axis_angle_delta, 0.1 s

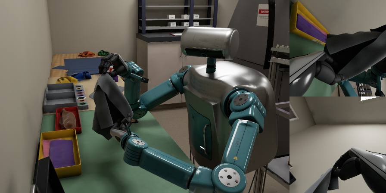R 561 36 359, 68 67 -31, 22 21 95, 0, tips 16 43 122, 20 56 125, 4 53 124. L 488 44 187, -50 -80 33, -65 60 46, 6, tips 15 -36 124, 21 -57 125, 4 -57 125. Base. Camera 701 1020 589, -27 -91 -31, -96 28 0

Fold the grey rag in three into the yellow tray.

right thumb: 0.1 1.4 -0.6; index: 0.0 -1.1 -0.4; middle: 0.0 -0.2 -0.1
left gripper: 0.6; thumb: 0.0 0.0 0.0; index: 0.0 0.1 0.0; middle: 0.0 0.0 0.0
base: 0.0 0.0 0.0
